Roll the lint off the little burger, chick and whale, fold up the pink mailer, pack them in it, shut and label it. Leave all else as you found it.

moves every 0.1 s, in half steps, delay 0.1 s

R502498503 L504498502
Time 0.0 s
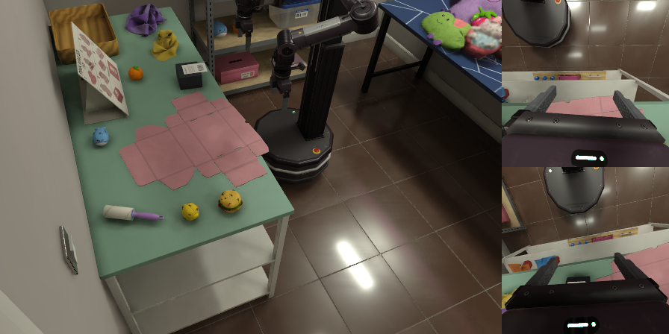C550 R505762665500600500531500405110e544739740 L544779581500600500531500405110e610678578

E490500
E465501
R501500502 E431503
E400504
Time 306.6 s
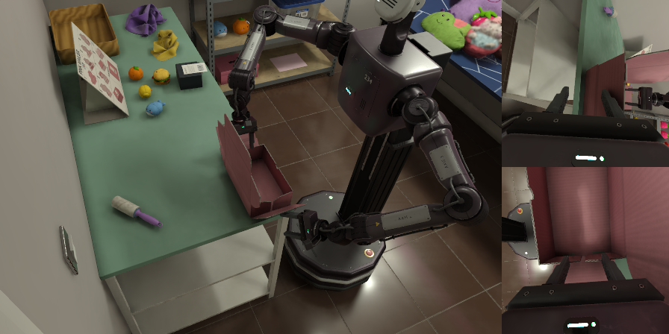C550 R507794522509596473408498460061e525700605 L542796440428550547477418552069e650712399

L463484586
L463484586498500499488
L467490577e454518502
L473498562498500499497
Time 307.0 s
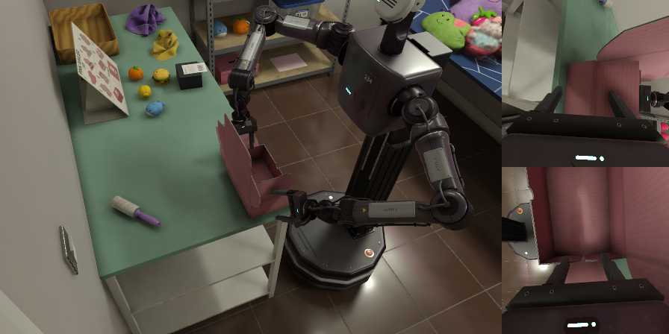C550 R507794522509596474408498460061e525700605 L535793458428551547477418553081e643717399

L481508544482502492500
L489516526462502482496
L494518515448500475500
L495522515440502472492
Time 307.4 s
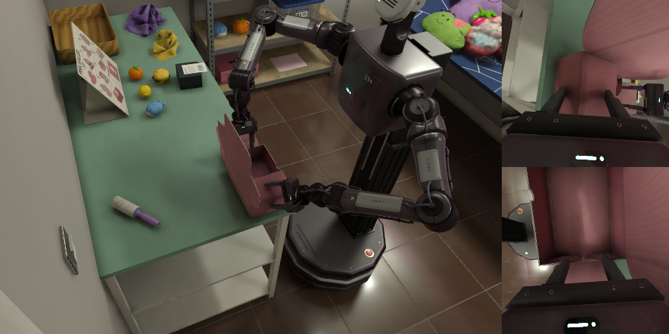C550 R507794521510596474408498460061e524700605 L531794466431561539472428564074e633719399

L496528509437504470500e382498525
L496528509439504469496
L495532502447502471500
L496532500457502473488
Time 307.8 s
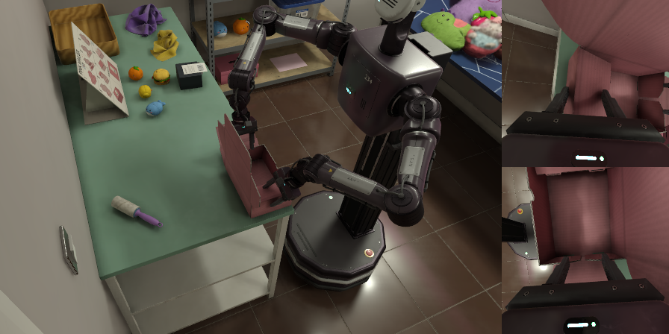C550 R507794521510596473408498460061e524700605 L531799468448585505462471588062e610719405

L501534494472502473500
L502534496489502476490
L506534487501500478490
L506532485507500483466
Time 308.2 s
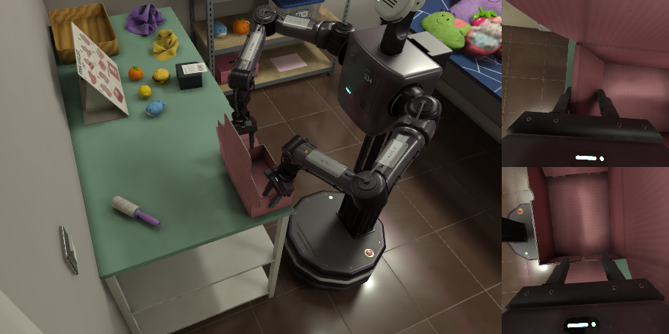C550 R507794521510596473408498460061e524700605 L531804467463592486461499592047e592720416

L510524478507500488500
L508514482505500493490
L506514485501500494490
L506514487496500494490
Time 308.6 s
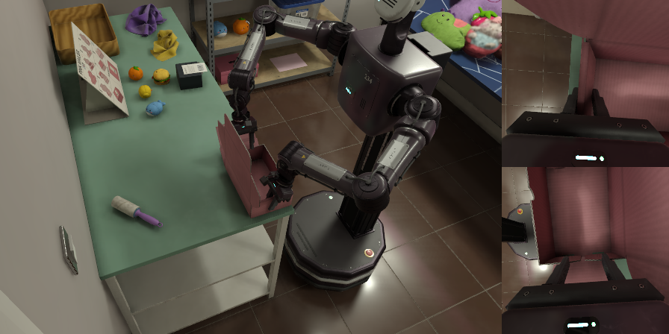C550 R507794521510596473408498460061e525700605 L532807464472595490461497592023e594720414

L505514489495500496490
L505514489495500496490
L504518491494500498490
L503524493494500499500
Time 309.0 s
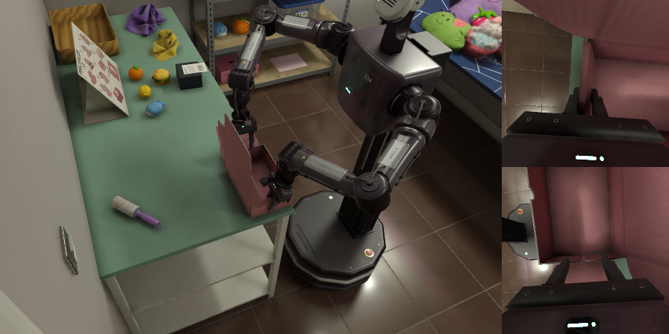C550 R507794522510596473408498460061e524700605 L532807464472596491461497592021e595720414

L503530493
L505538493
L505546493
L505552493
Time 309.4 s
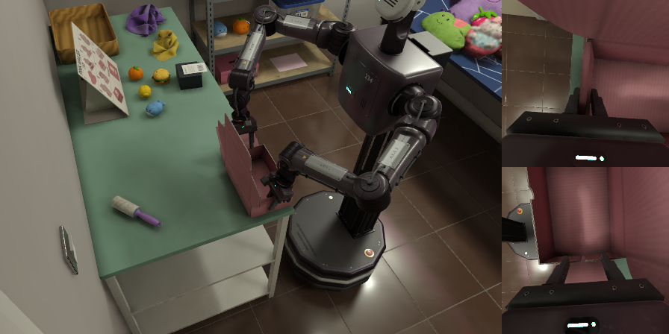C550 R507794522509596473408498460061e524700604 L532808463471595489460499592020e594721414

L504550495500500496491
L504544495499500497491
L504528495499500497492
L504512495
